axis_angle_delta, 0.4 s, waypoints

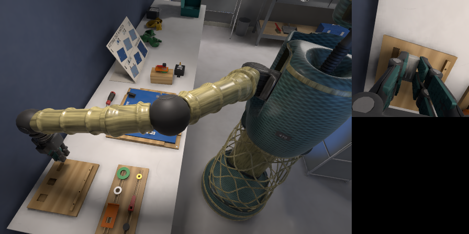R 769 -764 116, 0 1 -100, -42 91 1, 19. Base. Camera 852 -165 873, -56 -32 -77, -55 84 5

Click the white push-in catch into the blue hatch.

position: -0.2 0.1 0.3; rotation: 0.34 -0.33 -0.88 0.5; gripper: 0.0
base: -9.6 -0.1 1.3
